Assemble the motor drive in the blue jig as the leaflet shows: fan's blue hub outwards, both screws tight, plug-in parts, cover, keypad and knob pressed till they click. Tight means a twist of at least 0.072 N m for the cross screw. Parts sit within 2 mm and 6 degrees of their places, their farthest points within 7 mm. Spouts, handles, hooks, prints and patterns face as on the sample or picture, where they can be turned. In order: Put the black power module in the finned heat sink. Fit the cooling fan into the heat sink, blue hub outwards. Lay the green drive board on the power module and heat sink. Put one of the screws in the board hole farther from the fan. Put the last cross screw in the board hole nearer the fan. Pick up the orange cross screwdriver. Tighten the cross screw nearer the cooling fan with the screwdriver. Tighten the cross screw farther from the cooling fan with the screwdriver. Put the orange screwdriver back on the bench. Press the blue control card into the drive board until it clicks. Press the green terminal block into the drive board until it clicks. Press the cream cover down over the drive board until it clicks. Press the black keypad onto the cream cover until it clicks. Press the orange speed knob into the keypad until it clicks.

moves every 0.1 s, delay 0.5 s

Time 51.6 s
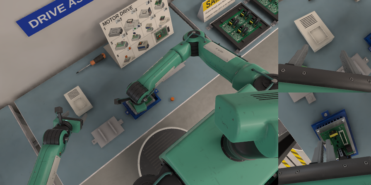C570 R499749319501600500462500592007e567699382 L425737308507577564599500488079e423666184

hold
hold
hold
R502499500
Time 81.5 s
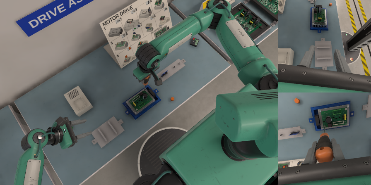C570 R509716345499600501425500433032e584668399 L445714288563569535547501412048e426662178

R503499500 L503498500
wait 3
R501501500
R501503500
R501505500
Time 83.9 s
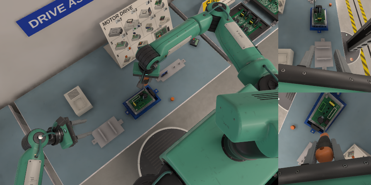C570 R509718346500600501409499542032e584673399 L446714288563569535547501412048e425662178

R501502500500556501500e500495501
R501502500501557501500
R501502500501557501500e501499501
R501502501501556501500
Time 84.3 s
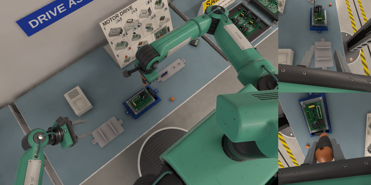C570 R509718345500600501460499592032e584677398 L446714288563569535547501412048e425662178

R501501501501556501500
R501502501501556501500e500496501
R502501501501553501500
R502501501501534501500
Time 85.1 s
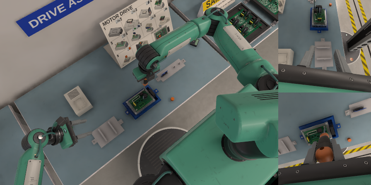C570 R509718345499600500595501532032e585677398 L446714288563569535547501412048e425662178

hold
R501498501501493500500
R501495501502484500500
R502494501502468500500
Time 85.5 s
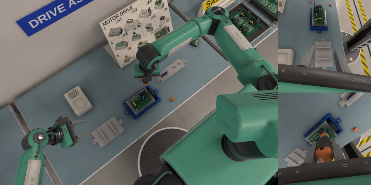C570 R509718345499600500599501512032e585677398 L446714288563569535547501412048e425662178

R502496500501453500500
R501498499500446500500e499488502
R501499499500445500500
R502499500500445500500
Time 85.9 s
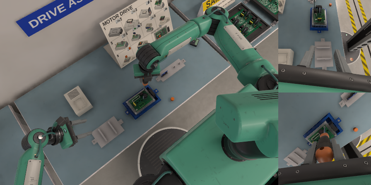C570 R509717346499600501597501523032e585676398 L446714288563569535547501412048e425662178

R502499500500445500500
R501500500500444500500
R501499499500444500500
R502499500500445500500
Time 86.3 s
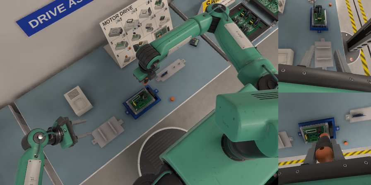C570 R509717346499600501563499577032e584672399 L446714288563569535547501412048e425662178

R502499500501445499500
R502499499501444499500
R501499499500444500500
R501499500500444500500
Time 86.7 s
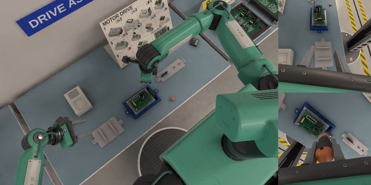C570 R509717346499600501486499599032e585669399 L446714288563569535547501412048e425662178

R502499500500444500500
R502499500500444499500
R502499500500445499500e498492500
R501499500500445500500
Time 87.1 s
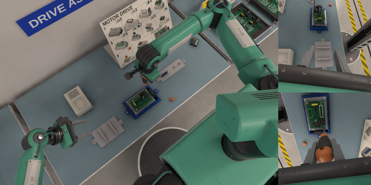C570 R509717345499600502417499556032e584667400 L446714288563569535547501412048e425662178

R501499500500444500500
R502499500501444500500
R502499499501444500500
R502499499500444499500
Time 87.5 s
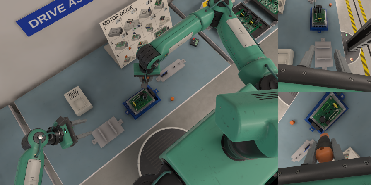C570 R509717346499600501403500476032e584664400 L446714288563569535547501412048e425662178

R502500500500447499500
R501503500500459500500
R501505500500478500500
R502504500500510500500
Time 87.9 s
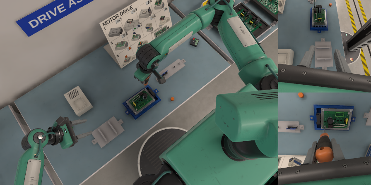C570 R509717346499600501452501412032e584662400 L446714288563569535547501412048e425662178

R502504500500538501500
R502504500500552501500e501505500
R502504500500555500500e500505500
R502503500500555499500e499506500
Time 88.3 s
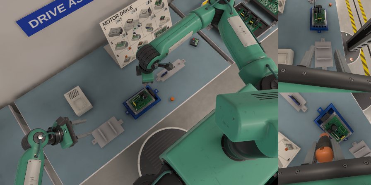C570 R509717346499600501518501402032e584662400 L446714288563569535547501412048e425662178

R502503500500555500500
R502503500499556500500
R502503500499556500500
R502503500499555500500
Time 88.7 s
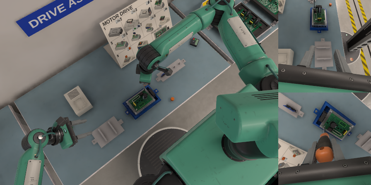C570 R509718345498600501465500406032e585663400 L446714288563569535547501412048e425662178

R502503500499555500500
R502503500500556500500
R502503500500556500500
R502503500500555501500
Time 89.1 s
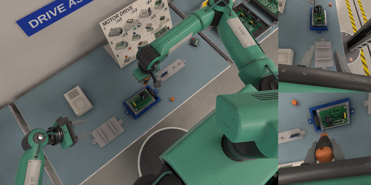C570 R509718346499600501404499471032e584666400 L446714288563569535547501412048e425662178

R502503500500555501500
R501503500500555501500
R501503500500556501500e500506499
R501503500500556501500
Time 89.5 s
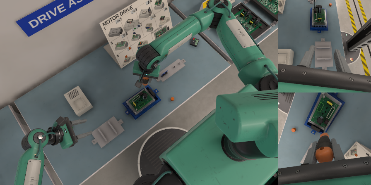C570 R509718346499600501408499540032e584668400 L446714288563569535547501412048e425662178

R501503501500555501500
R501503501500555501500
R501503501501555501500
R501503500501556501500
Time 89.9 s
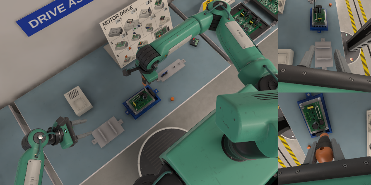C570 R509718346499600501465499594032e584671399 L446714288563569535547501412048e425662178

R502503501501556501500
R502502501501555501500
R502502501501551501500
R501502501501533500500
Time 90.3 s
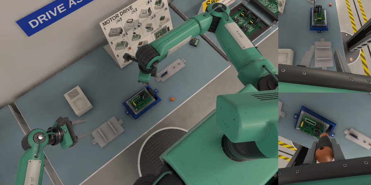C570 R509718346500600500544500590032e585675399 L446714288563569535547501412048e425662178

R501502501
hold
hold
R502499500501494500500
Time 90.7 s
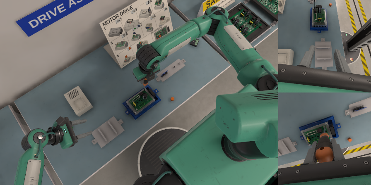C570 R509718346499600500595501531032e585679398 L446714288563569535547501412048e425662178

R502496500501485500500
R502495501501469500500
R502496500501454500500
R502498499501446500500
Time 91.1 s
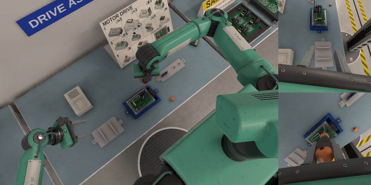C570 R509718346499600500599501512032e585679397 L446714288563569535547501412048e425662178

R501499499500444500500
R501499500500444500500
R501499500500445500500
R502499500500445500500
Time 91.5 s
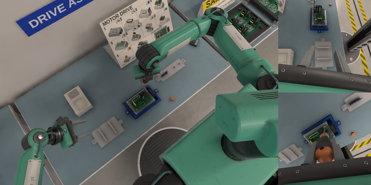C570 R509717346500600501589500545032e585677398 L446714288563569535547501412048e425662178

R502499500500444500500e501490502
R502499499500444500500
R501499499500444500500
R501499500500444500500
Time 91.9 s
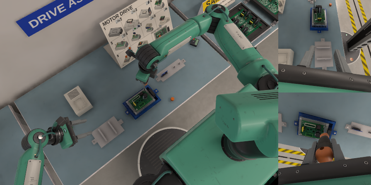C570 R509717346499600501527499596032e584673399 L446714288563569535547501412048e425662178

R502499500500445500500
R502499500501445499500
R502499500501444499500
R501499500500444500500
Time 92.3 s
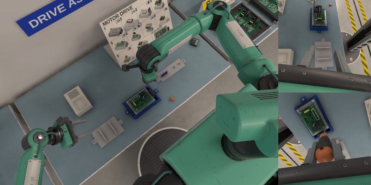C570 R509717345499600501438499579032e585670399 L446714288563569535547501412048e425662178

R501499500500444500500
R502499500500444499500
R502499499500445499500
R501499499500445500500
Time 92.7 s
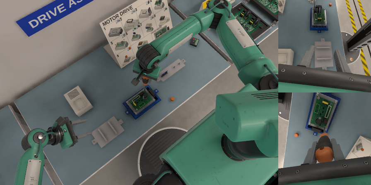C570 R509717346499600502402499518032e584667400 L446714288563569535547501412048e425662178

R501499500500444500500e500492501
R502499500500444500500
R502500500501447500500
R502503500501459500500
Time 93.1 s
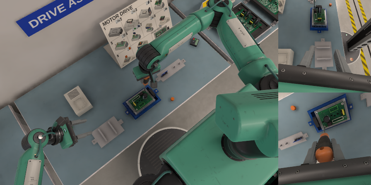C570 R509717346500600501421500439032e584665400 L446714288563569535547501412048e425662178

R502505500500477500500
R502505500500510500500
R501505500500539500500
R501506500499552500500
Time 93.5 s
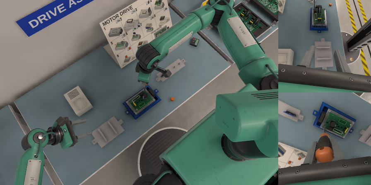C570 R509717346499600501491501400032e584662400 L446714288563569535547501412048e425662178

R502506500499555500500
R502506500499555501500
R502506500499555501500
R501506500500556501500
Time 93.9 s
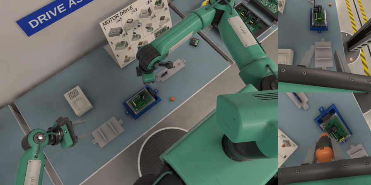C570 R509717346499600502503502400032e584663400 L446714288563569535547502412048e425662178

R501506500500556501500
R501506500500555501500
R501506500500555501500e502508500
R501506501500555501500e501508499
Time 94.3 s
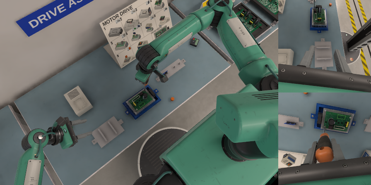C570 R509717346499600501424500435032e584666400 L446714288563569535547501412048e425662178

R501506501500556501500e501508499
R501506501501556501500e501510499
R502506500501555501500
R502506501501555501500
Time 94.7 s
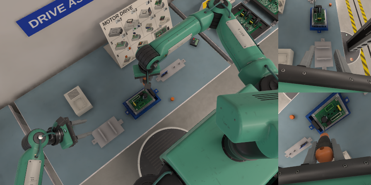C570 R509717345500600501400500500032e584668399 L446714288563569535547501412048e425662178

R502506501501556501500
R501506501501556501500
R501506501501555501500
R501506501501555500500
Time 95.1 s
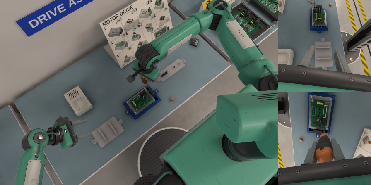C570 R509717345500600500431500573032e584671399 L446714288563569535547501412048e425662178

R502506501501556500500
R502506501501556500500
R502506501501555500500e500508498
R502506501501555500500e499494501
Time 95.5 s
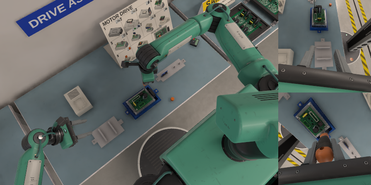C570 R509717345499600500515500599032e585675398 L446714288563569535547502412048e425662178

R503506501501552500500e500495501
R503506501501533499500e500501500
R502506501501513499500
hold
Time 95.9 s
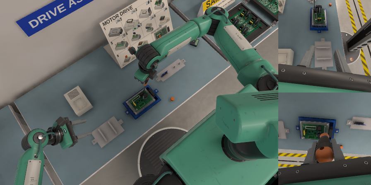C570 R509718345499600500576501565032e585678398 L446714288563569535547501412048e425662178

hold
R503502501501495499500
R503499501501486499500
R502498500501469499500
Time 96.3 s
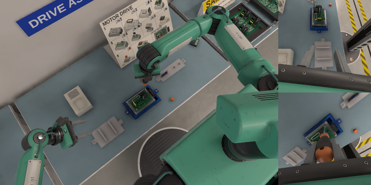C570 R509718346498600500599502513032e585676398 L446714288563569535547502412048e425662178

R501498500501453500500
R501498499501446500500
R502499499500444500500
R502499499500444500500
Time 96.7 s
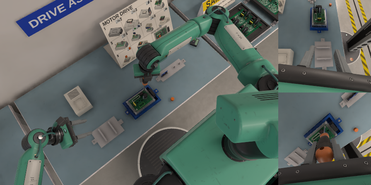C570 R509718346499600501598501518032e585676398 L446714288563569535547501412048e425662178

R502499500500444500500
R501499500500444500500
R501499500500445500500
R502499500500445500500
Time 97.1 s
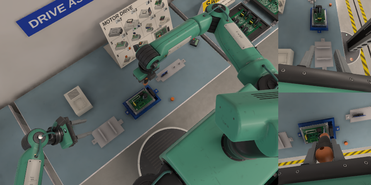C570 R509717346499600502564499577032e585673399 L446714288563569535547501412048e425662178

R502499500500444500500
R502499500501444499500e498490501
R501499500501444499500
R501499499500444500500 L501499500
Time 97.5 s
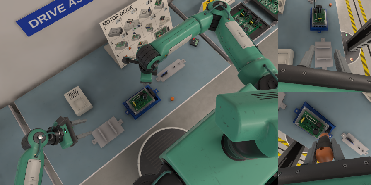C570 R509717346499600501476499597032e585670399 L446714288563569535547501412048e425662178

R502500499500444500500
R502499500500445500500
R502499500500445499500
R502499500500444499500
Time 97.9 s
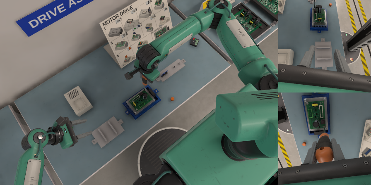C570 R509717346499600502412499547032e584666400 L446714288563569535547501412048e425662178

R501499500500444500500
R501499500500444500500
R502499500501444500500e500493501
R502499500501444500500
